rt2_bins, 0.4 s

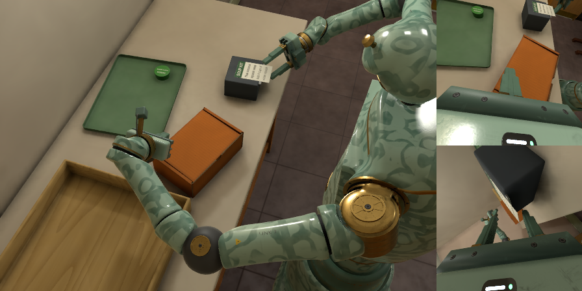R 447 -308 92, 49 82 -29, -41 -7 -91, 54. L 601 106 138, 3 -77 -64, -100 -5 1, 0. Base. Camera 180 672 1071, 24 -53 -82, -91 -42 0

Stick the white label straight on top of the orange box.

0 129 128 128 128 128 128 212 128 128 128 128 128 128 255 128 128 128
